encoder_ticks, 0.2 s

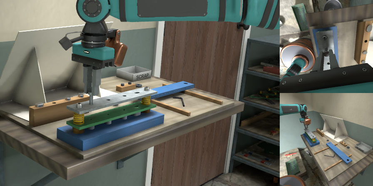R joints -64 2 93 0 85 124, 333 557 153, -1 0 -100, 86 50 -1, 17. Base. Camera -734 896 493, 87 -39 -29, -39 -92 7
1322,2073,3105,2054,3013,3454,17,0,0,2048

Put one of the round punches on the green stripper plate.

1323,2073,3127,2053,2991,3453,0,0,0,2048
